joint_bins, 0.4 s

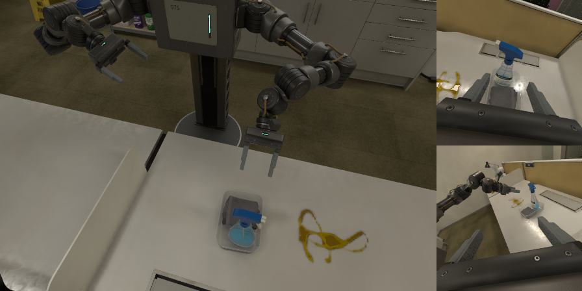R joints 75 42 -41 122 -57 8 -75, 500 -73 1162, 22 92 -33, 95 -28 -14, 110. L joints 79 59 -67 106 -58 -38 -60, 678 383 1020, 83 -1 -56, 0 -100 2, 74. Torso joints 679. Camera 1098 380 1694, -57 -16 -81, -27 96 0

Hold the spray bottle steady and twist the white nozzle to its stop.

129 128 128 127 128 129 128 255 125 112 124 104 137 120 118 172 127
